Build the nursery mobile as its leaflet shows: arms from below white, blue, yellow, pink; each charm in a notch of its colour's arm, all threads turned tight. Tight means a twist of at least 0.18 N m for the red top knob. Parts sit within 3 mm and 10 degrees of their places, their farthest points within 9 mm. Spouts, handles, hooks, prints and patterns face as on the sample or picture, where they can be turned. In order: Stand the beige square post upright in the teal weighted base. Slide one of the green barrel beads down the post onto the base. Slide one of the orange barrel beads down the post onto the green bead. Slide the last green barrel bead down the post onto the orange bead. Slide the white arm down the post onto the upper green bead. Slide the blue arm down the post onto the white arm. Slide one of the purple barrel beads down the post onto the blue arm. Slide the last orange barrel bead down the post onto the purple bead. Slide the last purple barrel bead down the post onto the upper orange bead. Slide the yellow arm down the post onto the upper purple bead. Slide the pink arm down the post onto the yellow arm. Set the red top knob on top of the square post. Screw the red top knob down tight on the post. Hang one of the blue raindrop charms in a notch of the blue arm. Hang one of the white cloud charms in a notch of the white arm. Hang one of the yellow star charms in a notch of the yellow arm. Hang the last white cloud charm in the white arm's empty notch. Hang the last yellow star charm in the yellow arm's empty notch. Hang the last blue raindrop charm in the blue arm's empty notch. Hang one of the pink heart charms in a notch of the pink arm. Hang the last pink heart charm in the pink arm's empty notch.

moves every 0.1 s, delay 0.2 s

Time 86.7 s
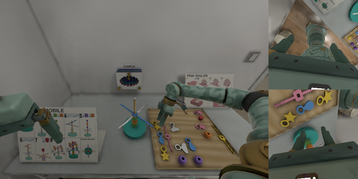C534 R537623333464589472498469405047e611555303 L439559271501600499589500546110e386497223 E473534

R529512467506494516500
R531512466507495516500
R532512465508495515500
R532513464510495513500
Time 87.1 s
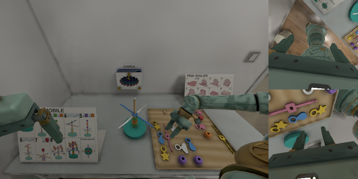C534 R549629319446581475514479403047e621543290 L439559271501600499589500546110e386497223 E473534

R528513465510496510500e508483478
R524511468509496507500e507489480
R517508474507496504500e505496484
R512506482505497502500e503497490
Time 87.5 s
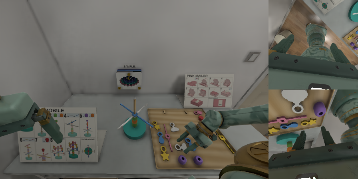C534 R560634307437575482521494402047e623536282 L439559271501600499589500546110e386497223 E473534

R506504490
hold
hold
hold
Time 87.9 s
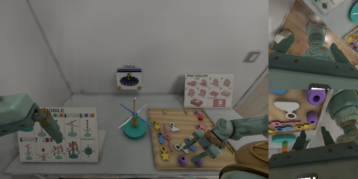C534 R564636300435574484524500403047e625534277 L439559271501600499589500546110e386497223 E473534

R500499500500500501500
R499501500
R495509499
R491517498
R489522497
